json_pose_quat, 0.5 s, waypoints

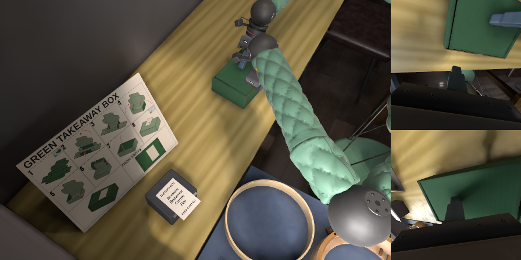R 748 132 88, 12 41 -90, -24 -87 -43, 0. L 648 255 143, -7 -23 -97, -26 -93 24, 0. Camera 575 997 976, 21 -49 -84, -92 -39 0
{"right": {"position": [0.748, 0.132, 0.088], "rotation": [0.217, -0.966, 0.133, -0.031], "gripper": 0.000}, "left": {"position": [0.648, 0.255, 0.143], "rotation": [0.121, 0.983, -0.135, -0.017], "gripper": 0.000}}

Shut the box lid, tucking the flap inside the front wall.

{"right": {"position": [0.748, 0.125, 0.103], "rotation": [0.215, -0.967, 0.133, -0.029]}, "left": {"position": [0.651, 0.303, 0.138], "rotation": [0.090, 0.973, -0.211, 0.021], "gripper": 0.022}}
